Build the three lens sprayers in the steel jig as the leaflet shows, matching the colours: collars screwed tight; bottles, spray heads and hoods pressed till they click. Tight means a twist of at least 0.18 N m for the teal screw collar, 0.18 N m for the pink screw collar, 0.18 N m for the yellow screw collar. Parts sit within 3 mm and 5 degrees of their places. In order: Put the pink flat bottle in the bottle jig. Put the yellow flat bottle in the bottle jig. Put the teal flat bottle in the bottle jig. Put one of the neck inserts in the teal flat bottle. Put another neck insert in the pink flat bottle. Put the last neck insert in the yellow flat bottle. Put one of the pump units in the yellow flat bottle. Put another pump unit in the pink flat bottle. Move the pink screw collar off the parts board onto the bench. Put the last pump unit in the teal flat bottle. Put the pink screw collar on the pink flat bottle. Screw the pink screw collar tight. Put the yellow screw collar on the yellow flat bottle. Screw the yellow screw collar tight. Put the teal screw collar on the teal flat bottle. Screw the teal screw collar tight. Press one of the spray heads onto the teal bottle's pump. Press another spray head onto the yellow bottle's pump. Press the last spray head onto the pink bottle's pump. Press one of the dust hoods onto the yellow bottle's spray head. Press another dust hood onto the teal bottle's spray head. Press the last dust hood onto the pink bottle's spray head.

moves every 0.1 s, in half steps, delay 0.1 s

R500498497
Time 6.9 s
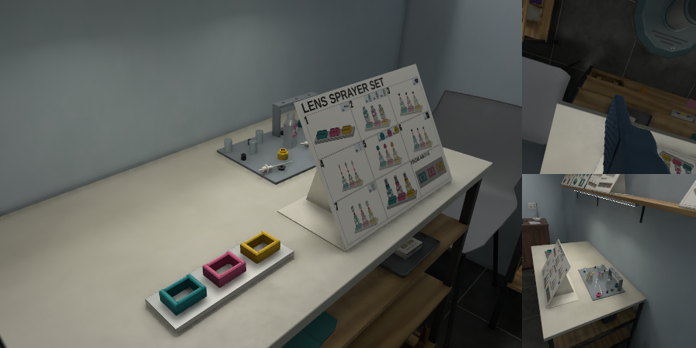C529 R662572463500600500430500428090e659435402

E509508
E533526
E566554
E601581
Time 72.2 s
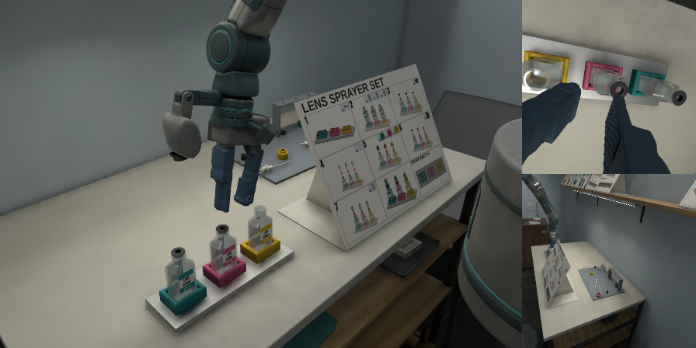C529 R484600403489596474423475441029e543459403

R521516627492508488500
R522516626493510487500
R525514626496516489500
R525516626500522490500
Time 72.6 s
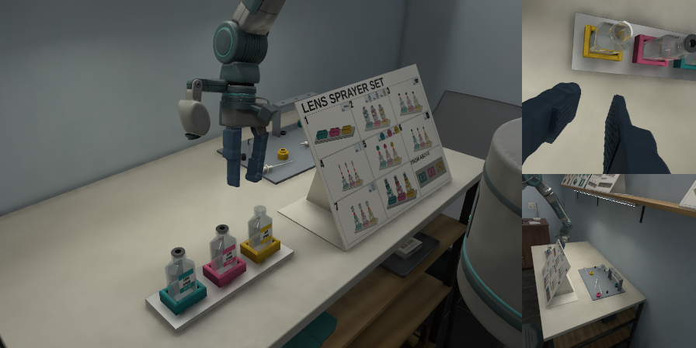C529 R488603429496595468417479448029e543467420

R528514627503528492500
R530514628509534494500
R534512629513542498500
R537512628518550499500
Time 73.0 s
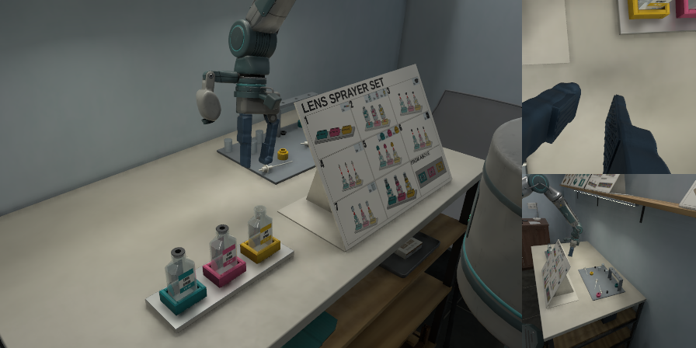C529 R493607455495596471407485466029e547474435

R540512627520558505500
R541512626523566508500
R542510627522570513500
R543508627520572519500
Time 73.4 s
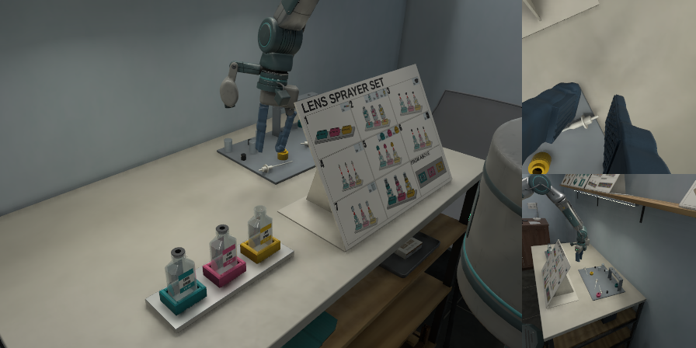C529 R501610481483598488402483505029e555474445

R544508628518572522500
R546508625516570525500
R543508616513564525500
R540506610510560526500
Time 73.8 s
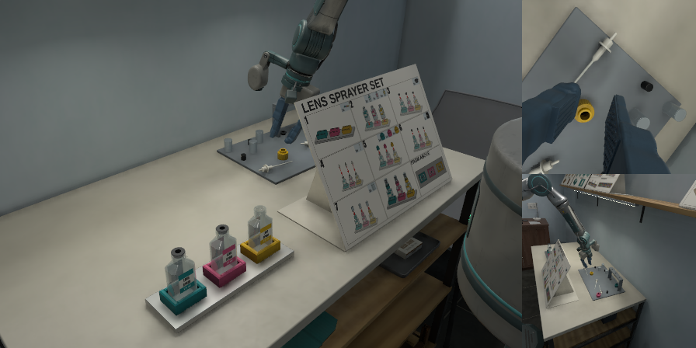C529 R510612507467594510419467548029e565475453

R538506606510554527500
R539506604509550525500
R538508601512544522500
R533512594519530509500
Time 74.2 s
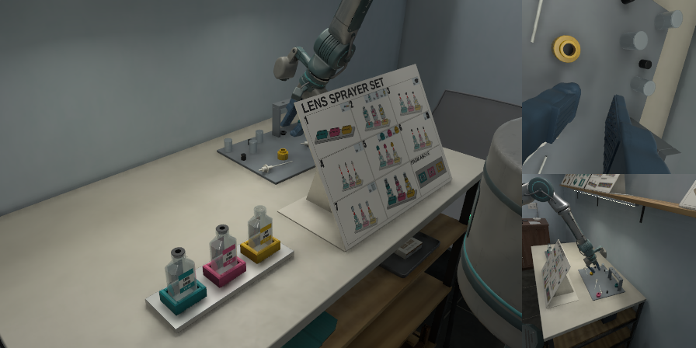C529 R518614532457585531452450572029e574482463

R528516592524518499500
R515518576526504492500
R500518559521490491500
R489514536516484492500
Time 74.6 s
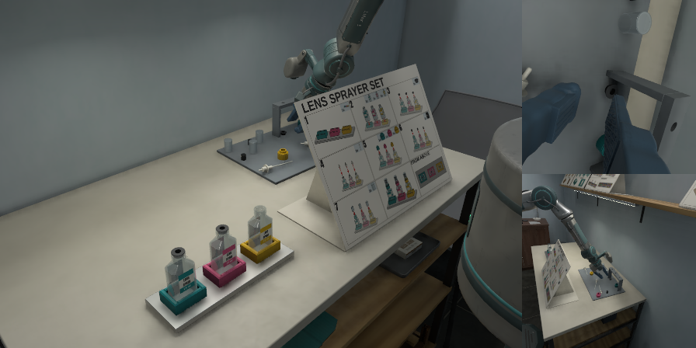C529 R522618547461581544455441567029e575489467

R487508520511488496500
R492502506507494498500
hold
hold
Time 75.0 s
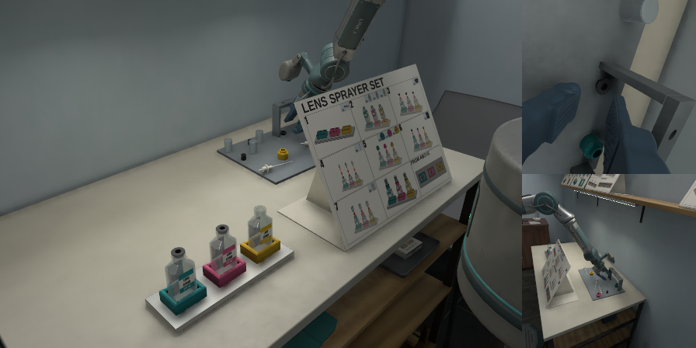C529 R520620551460579546448439560029e574494468

hold
hold
hold
R499498492
R498498490
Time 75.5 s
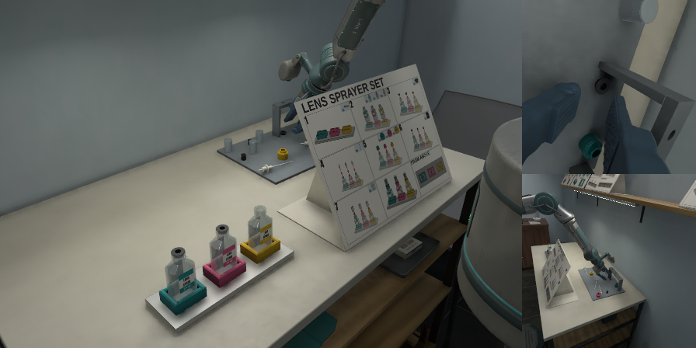C529 R520620551460579547448439560029e574494468

hold
hold
hold
R502496494500500500471
hold
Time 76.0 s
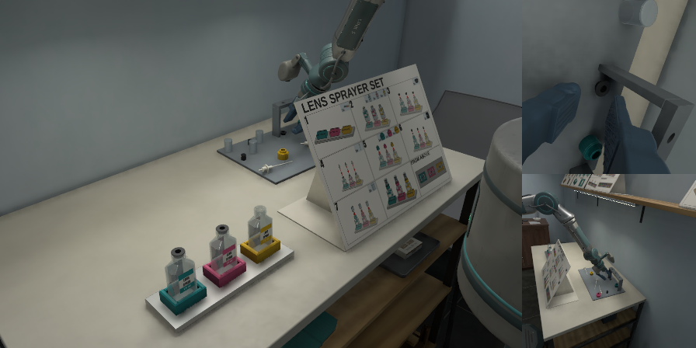C529 R520620551460579546448439560029e574494468

hold
hold
hold
hold
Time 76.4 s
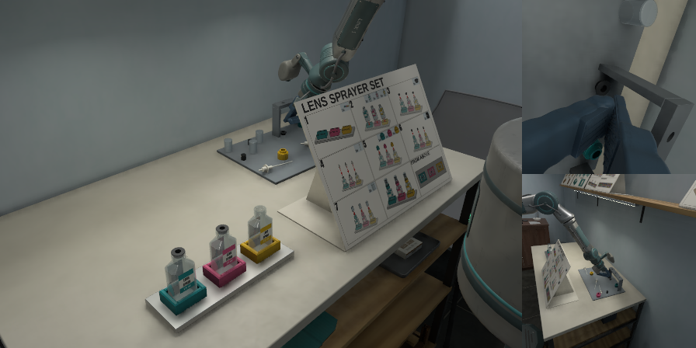C529 R520620551460579546448439560000e574494468

R498502499
R491518511
R483534523
R481542526
R482536524
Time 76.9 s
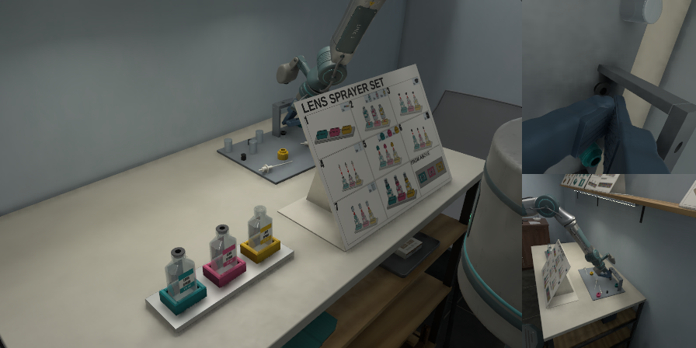C529 R518623553460579546448439560000e573499469

R490526512
R499516502
R510506485
R519502474
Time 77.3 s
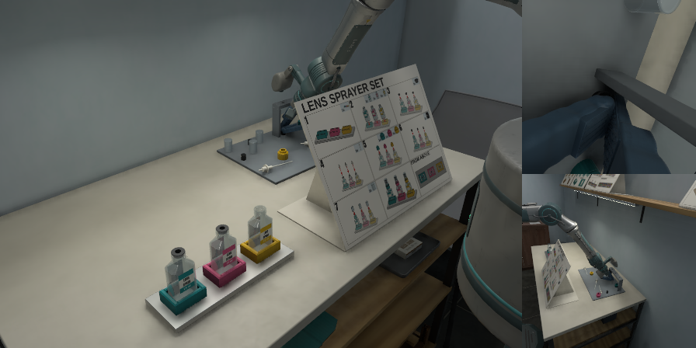C529 R515629557460579546448439560000e572508470

R526502467
R528504464
R528504461
R526502464
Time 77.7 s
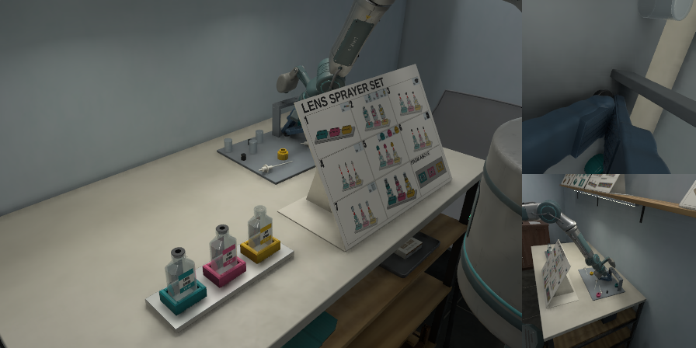C529 R519629553459578547449438559000e573504470

R520494470
R516490475
R510486479
R506484487
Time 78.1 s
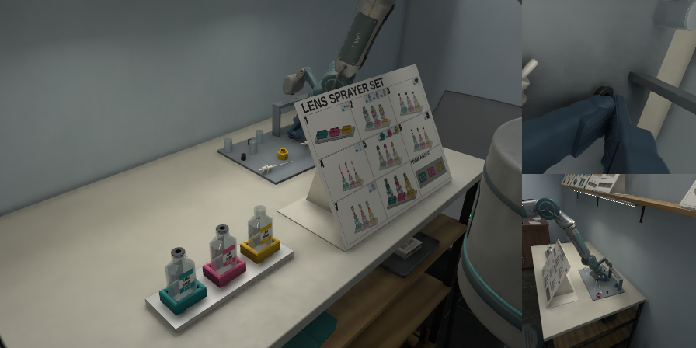C529 R523629549460579547449438560000e574500470

hold
hold
hold
R501494493502484491526
